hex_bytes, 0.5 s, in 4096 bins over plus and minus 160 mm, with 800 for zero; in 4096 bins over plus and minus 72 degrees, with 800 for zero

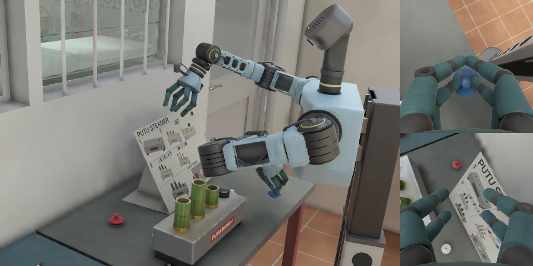R -53 479 1587, -46 82 -35, -60 0 80, 45, tips 19 -31 131, 19 31 130, -19 31 131, -19 -31 131. L 326 725 1547, 47 84 29, 53 0 -85, 0, tips 19 5 131, 19 -8 130, -19 -14 131, -19 13 131. Base. Camera 826, 2 33 94, 100 -7 0

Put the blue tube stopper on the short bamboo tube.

8067FF80180080080097080080080080080080080080080080080080050B8142829057E065FFFF800800800800800800800800800800800800800800800
